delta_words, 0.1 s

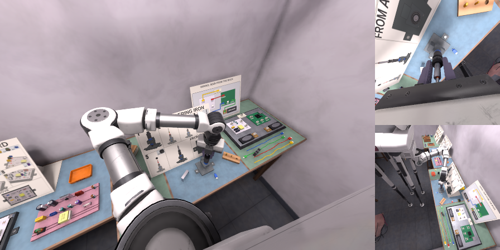R 99 543 327, -1 100 0, 96 1 -29, 26. Base. Camera 681, 0 71 70, 100 0 0

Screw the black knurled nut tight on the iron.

R right 1 cw 31 close 26 B500500500
